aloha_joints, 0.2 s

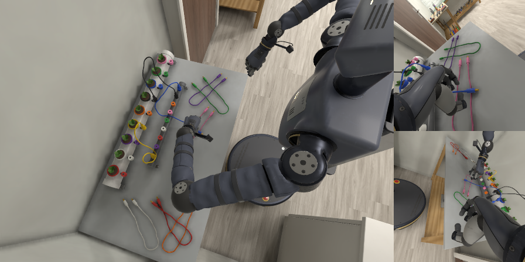R joints 50 89 -91 126 94 -28 -49, 308 -279 140, 0 0 -100, 34 94 0, 12, tips 18 28 107, 18 66 108, 6 44 74, -10 41 66, -21 39 60. L joints 72 39 -114 92 97 -22 -37, 465 95 55, 1 0 -100, -20 98 0, 11, tips 17 -29 107, 17 -65 108, 6 -44 74, -10 -40 66, -22 -39 59. Torso joints 781. Base. Camera 251 413 1106, 19 -28 -94, -90 -42 -5
[1.253, 0.672, -1.998, 1.607, 1.692, -0.378, -0.649, 0.11, 0.017, -0.029, 0.107, 0.017, -0.065, 0.108, 0.006, -0.044, 0.074, -0.010, -0.040, 0.066, -0.022, -0.039, 0.059, 0.877, 1.550, -1.591, 2.203, 1.642, -0.487, -0.854, 0.12, 0.018, 0.028, 0.107, 0.018, 0.066, 0.108, 0.006, 0.044, 0.074, -0.010, 0.041, 0.066, -0.021, 0.039, 0.060, 0.781, 0.000, 0.000, 0.000]

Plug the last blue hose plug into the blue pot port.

[1.220, 0.672, -1.966, 1.597, 1.707, -0.388, -0.804, 0.02, 0.018, -0.033, 0.105, 0.018, -0.061, 0.106, 0.006, -0.044, 0.073, -0.010, -0.040, 0.065, -0.021, -0.039, 0.059, 0.877, 1.550, -1.591, 2.203, 1.642, -0.487, -0.854, 0.12, 0.018, 0.028, 0.107, 0.018, 0.066, 0.108, 0.006, 0.044, 0.074, -0.010, 0.041, 0.066, -0.021, 0.039, 0.060, 0.781, 0.000, 0.000, 0.000]
